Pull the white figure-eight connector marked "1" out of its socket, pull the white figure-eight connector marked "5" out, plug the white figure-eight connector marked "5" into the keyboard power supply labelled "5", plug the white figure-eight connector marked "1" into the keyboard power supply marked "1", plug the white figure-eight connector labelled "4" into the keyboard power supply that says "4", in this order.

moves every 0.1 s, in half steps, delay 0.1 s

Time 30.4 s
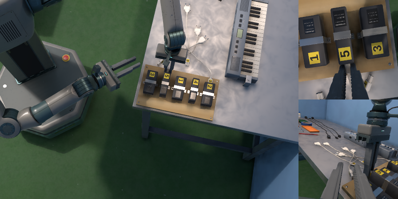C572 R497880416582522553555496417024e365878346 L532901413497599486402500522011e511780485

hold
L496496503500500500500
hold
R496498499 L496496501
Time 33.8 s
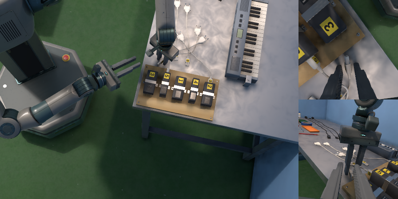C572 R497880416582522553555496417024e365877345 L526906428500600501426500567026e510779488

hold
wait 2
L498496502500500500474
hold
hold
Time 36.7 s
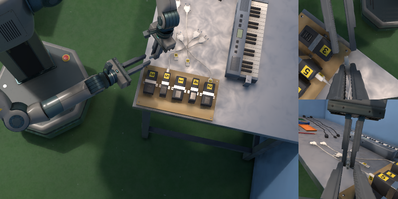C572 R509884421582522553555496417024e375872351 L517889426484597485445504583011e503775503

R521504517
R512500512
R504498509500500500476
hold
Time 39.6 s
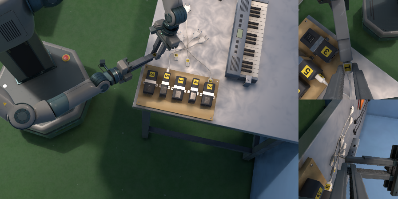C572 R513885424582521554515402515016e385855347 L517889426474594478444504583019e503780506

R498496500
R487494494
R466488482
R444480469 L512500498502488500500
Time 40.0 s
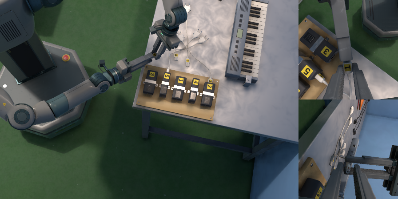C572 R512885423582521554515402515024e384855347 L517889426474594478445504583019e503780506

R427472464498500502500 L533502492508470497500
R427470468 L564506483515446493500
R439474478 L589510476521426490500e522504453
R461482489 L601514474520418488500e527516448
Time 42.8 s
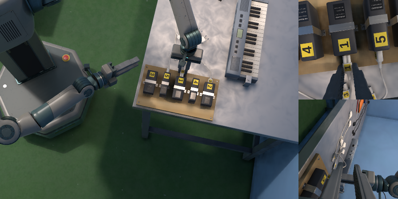C572 R497880416582522554516403516024e370859335 L549903413498599487402501521019e513787483

L495496495
hold
hold
hold
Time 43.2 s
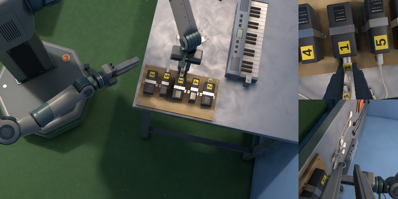C572 R497880416582522554516403516024e371859335 L549903412498599487402501521019e513787482

L494496491
L493496483
L492496477
L491496473
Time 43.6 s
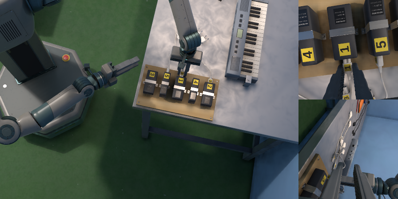C572 R497880417582522554516403516024e371859335 L548903411499599487402501521019e513787480

L491496473
R498498500 L491496471
R498498498 L492496475
hold
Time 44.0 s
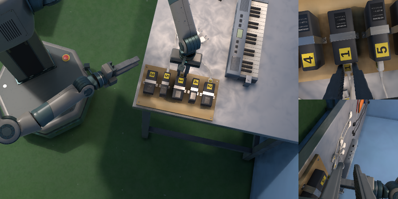C572 R497880417581522554516403516024e371859335 L548903409499599488402501521019e514785477

R495498497 L494496487
L495496495
L496496501
L497496505
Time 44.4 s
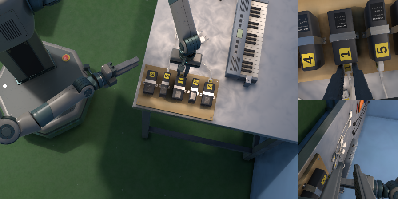C572 R497880416582522553516403516024e370860334 L548903409499599488402501521019e514785477

R499496504 L497496507
hold
hold
hold
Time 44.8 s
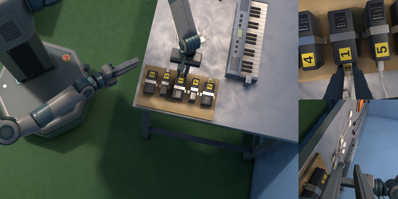C572 R497880416582522553516403516024e370859334 L548903409499599487402501521019e514786479

hold
L497494509498500500512
hold
hold
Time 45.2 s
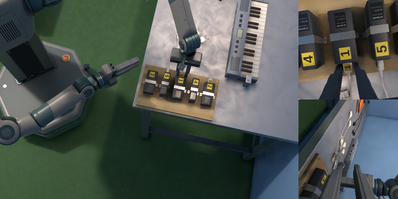C572 R497880416581522554516403516024e370859335 L548903410498599486402501521031e514787479

R496498499 L498498498
L497494496
R497498496 L498476500
L495454509502498500500
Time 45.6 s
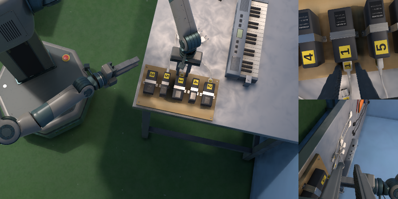C572 R497880416582522554516403516024e371859335 L548902410498599486402501521031e513787480

L491444532504492499500
L486446557508486499500
L478470581512480500500e479468542
L474494596516476499500e481464530
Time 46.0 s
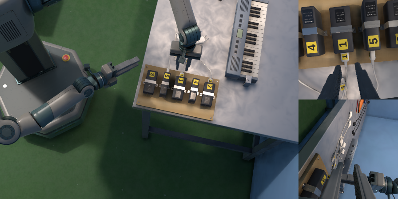C572 R497880416582522554516403516024e371859335 L547894416500599488401502516031e511783486

L473510598516474501500e483466519
L475514588516476501500
L482510568512482500500
L486506549510488500500
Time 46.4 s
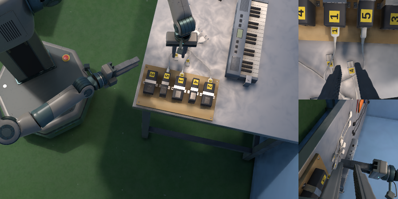C572 R497880416582522554516403516024e371859334 L543895431500600497400500501031e508777492

L491502528
hold
L497498505500498500500
hold
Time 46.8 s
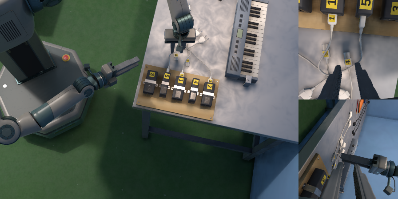C572 R497880416582522554516403516024e371859335 L542896436500600500400500497031e506774492

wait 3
L496498501
hold
L498498498
hold
L498498500
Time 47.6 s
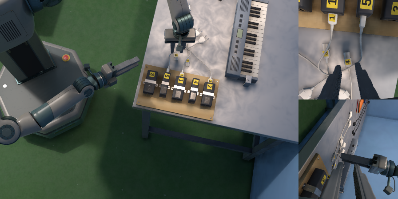C572 R497880416582522554516403516024e371859335 L542896436500600500400500497031e506774492

hold
hold
L465498510
L434502518500502500500
L409510526
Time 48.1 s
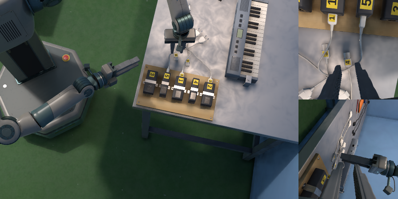C572 R498880416582522554516403516024e371859335 L541897436500600500400500497031e506774492

L410518528
L434530520
L471536507500500502500
L509528492
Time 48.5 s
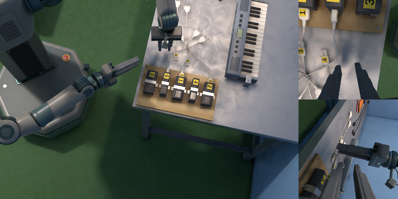C572 R497879416582522554516403516024e371859334 L527900440501600500400501498031e504768492

L533514482
L546502474e519540493
L551498469
L553496464
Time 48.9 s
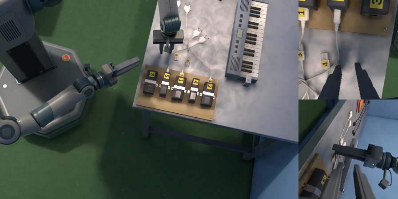C572 R498880416582522554516403516024e371859335 L531904438500600500400500497031e507774492

L551498465
L539496479
L524496500
L511496518
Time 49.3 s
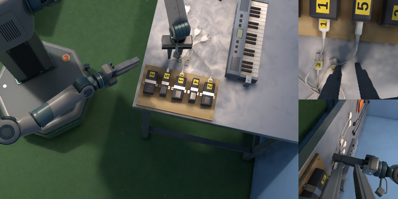C572 R497880416582522553516403516024e371859335 L540904432499600500400499498031e510781490

L505496528
L502498522
hold
L499498504
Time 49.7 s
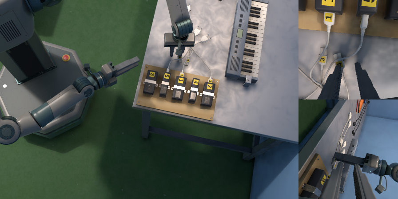C572 R497879417582522554516403516024e371859335 L542904435500600500400500497031e509781492

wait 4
L496496503
hold
hold
hold
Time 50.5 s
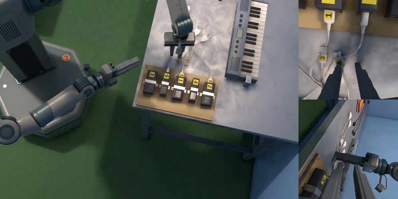C572 R497880416582522554516403516024e371859335 L542904436500600500400500497031e509780492

L509496506500488500500
L519496513500476500500
L519502513500478500500
L509508506
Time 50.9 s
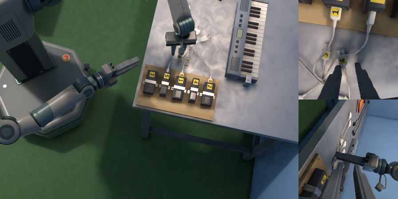C572 R497880416582522554516403516024e371859335 L544903437500600500401500489031e509781492

L502512500
L501514496
R496498501 L500510490
L500506488500500498500
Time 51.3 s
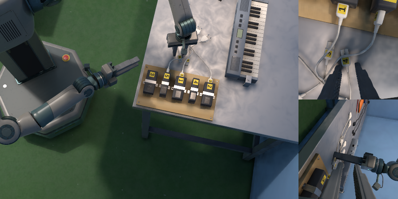C572 R497880416582522554516403516024e371859335 L545906437499600500401499486031e509783492

L498500490
hold
hold
L498496500500500500469
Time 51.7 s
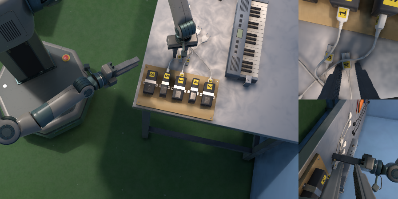C572 R497880416582522554516403516024e370859335 L545907435500600500401500486031e510785491

hold
hold
hold
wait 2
L487492519
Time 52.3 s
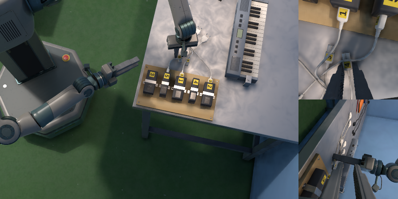C572 R497880416582522554516403516024e370859335 L546907435500600500401500486019e510785491

L478484534
L476456537
L480426526500502500500
L479412506498516500500
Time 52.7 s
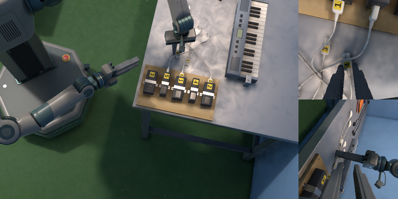C572 R497880416581522554516403516024e370859335 L543903440500600500401500486019e508780493

R498494500 L468416490494536503500
R507472503 L449442475489562504500
R517450505 L435466467483584505500
R535452514 L424484461481596505500
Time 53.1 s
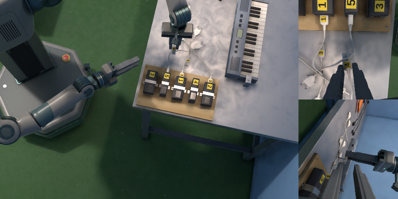C572 R498877416582522554516403516024e371859334 L537890438499600495401499511019e503770498

R548476520 L424488459479600508500
R545518523 L426490458481596507500
R533552516 L433490463483586505500
R518562511 L446492471485568505500
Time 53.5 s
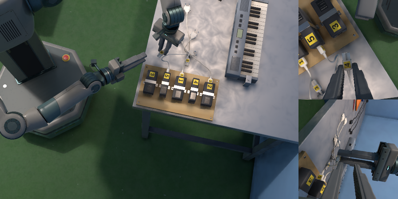C572 R506875420581522554516403516024e378852338 L524888431490599487423500564019e502775505

R510550508500500500500 L460494481489548504500
R503530506 L478496490494528503500
L489498496498512500500
hold
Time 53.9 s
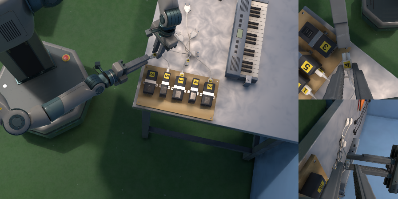C572 R508884421581522554516403516024e380855342 L518888427484597485444503583019e502779507

hold
hold
hold
R498498500
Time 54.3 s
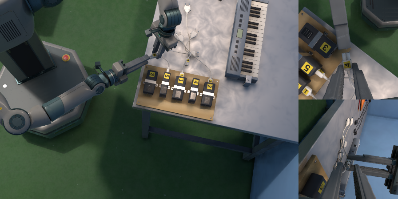C572 R508884421581522554516403516024e380855342 L518888427484598485445504583019e502780507

hold
R498498502
R508500509502502502500
R519504515
R523504516503502504500
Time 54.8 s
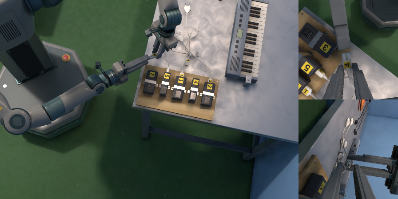C572 R509884421581522554517403515024e381855343 L518888427484598485444504583019e502780507

R521504513502502502500
R512500510
R505502505500500500476
hold
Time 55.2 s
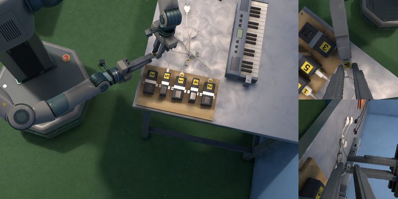C572 R513885424582522553518403513024e384854347 L518888427484598485444504583019e502780507

R498498502
hold
L496498503500502500516
hold
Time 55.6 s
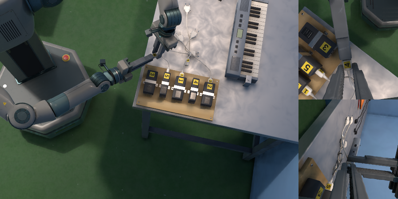C572 R513886424582522553518403514007e385854347 L518888427484598485444504583019e502780507

hold
hold
R496496501505502503500
R496496501534510520500 L496498499496500503500
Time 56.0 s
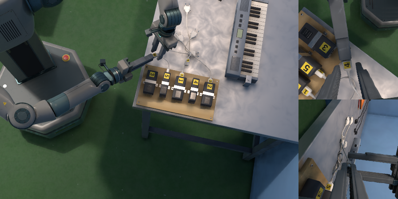C572 R513886424581523553518403514007e385854347 L518888427483597485445504583035e502780507

R496498501567518543500 L496498499495500507500
R496498501592526561500e497518509 L493500497494500509500
R498498500604530569500 L493500497494500509500
R496498503608530570500 L493500497494500509500
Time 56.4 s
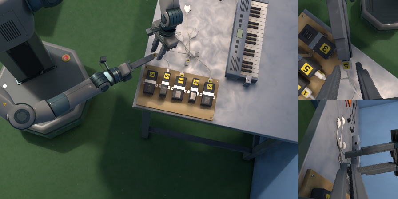C572 R513886424582523553538409481007e384856348 L518888427480597483445504583035e502781507

R496496501608530570500 L494500499494500509500
R496496501601528565500e480566538 L494498499494500509500
R496496501587524558500e486552535 L494500499495500507500
R496498501562518540500e492528522 L496500501497500505500
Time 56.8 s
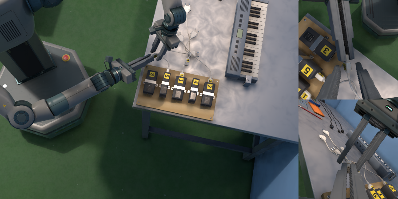C572 R513885424581523553558462428007e381866352 L517888426475594479445504583035e503783509

R496498501536512522500 L496498499498500502465
R496498501516506509500e502498502
hold
hold
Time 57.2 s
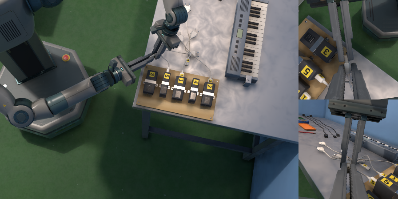C572 R513886424582522553556496417007e379871355 L517889426473594478445504583011e503784509

hold
hold
hold
hold
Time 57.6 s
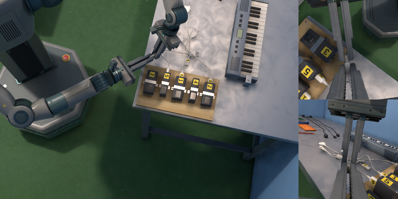C572 R513886424582522553555496417007e379870354 L517889426473594478445504583011e503784509

hold
R498496500500500500517
hold
L498498502500500500500
R496498503
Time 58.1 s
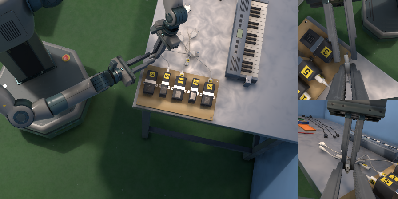C572 R513885424582523553555496417024e380870354 L517889426473594478445504583011e503784509

R485494497
R467488484
R444476469 L511498496502492500500
R424460461 L537500489506480497500
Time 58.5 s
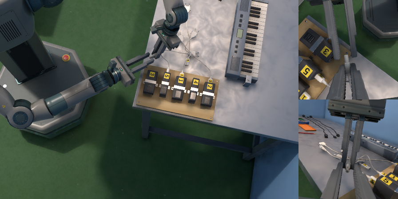C572 R511885423582523553555496417024e378871353 L517889426472593478445504583011e503784509

R415450458 L570504483509464494500
R418446462 L600508478513448494500
R432452470 L611508474515442491500e527562471
R452464482 L605506475515446491500e526582475
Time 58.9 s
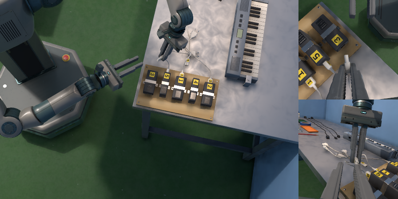C572 R498878415582523553555496417024e366876345 L527890424478595478430501572011e505789506

R468476490 L593506477515450491500e522622484
R479484494 L588504482513454492500e516668487
L587506485513454492500e509692472
L584506483513456492500e508686444
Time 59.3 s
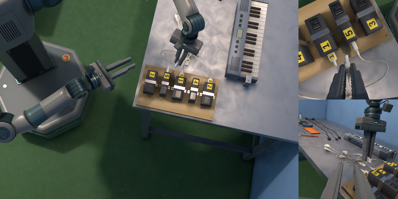C572 R492873412582523553555496417024e362877341 L545891419488597481412498547011e509807503

L582516479513460492500e506662422
L577536476509470494500
R496498501 L562544473507482495500
L539540469
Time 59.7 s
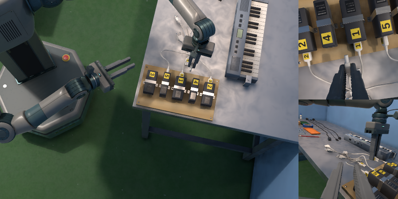C572 R491873412582523553555496417024e361876340 L560894416495599485403499525011e510835493

L517524473
L503510483
hold
L498498498
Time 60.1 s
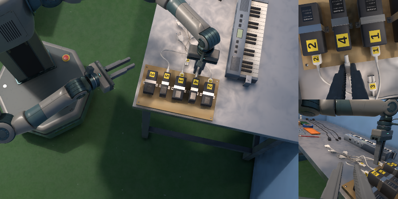C572 R491873412582523553555496417024e361877341 L565900412497599487402500521011e511842484

hold
hold
L497496494498500500500
L496496491
